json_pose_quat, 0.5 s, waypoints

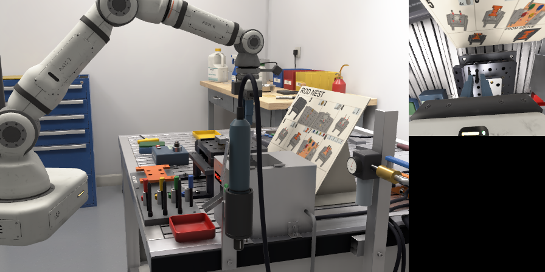R 637 243 977, 0 0 -100, 34 -94 0, 16. Camera 627 -976 1190, -9 97 -21, 100 9 -1
{"arm": {"position": [0.637, 0.243, 0.977], "rotation": [0.000, 0.985, 0.171, -0.001], "gripper": 0.016}}

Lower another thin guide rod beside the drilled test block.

{"arm": {"position": [0.629, 0.229, 1.024], "rotation": [0.000, 0.985, 0.171, -0.002]}}
